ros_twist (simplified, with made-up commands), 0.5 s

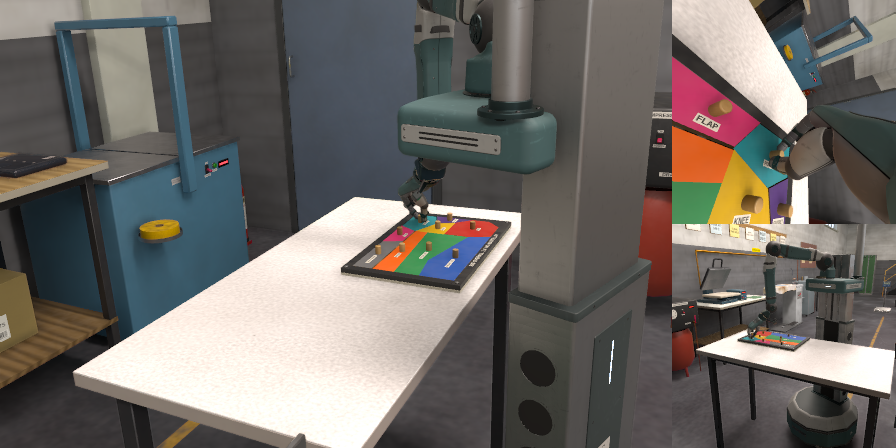R 470 -271 834, -1 -41 -91, 100 -9 3, 2, tips 16 36 124, 16 60 125, 7 45 63. Base. Camera -569 985 1369, 70 -64 -32, -69 -72 -5

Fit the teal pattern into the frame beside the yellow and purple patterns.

twist: {linear: {x: 0.000, y: 0.000, z: 0.000}, angular: {x: 0.00, y: 0.00, z: 0.00}}
gripper: {position: 0.031}
thumb: {thumb_x: -0.001, thumb_y: -0.043, thumb_z: 0.001}
index: {index_x: 0.000, index_y: 0.038, index_z: 0.000}
middle: {middle_x: -0.001, middle_y: 0.000, middle_z: 0.014}
cmd_vel: {linear: {x: 0.000, y: 0.000}, angular: {z: 0.000}}
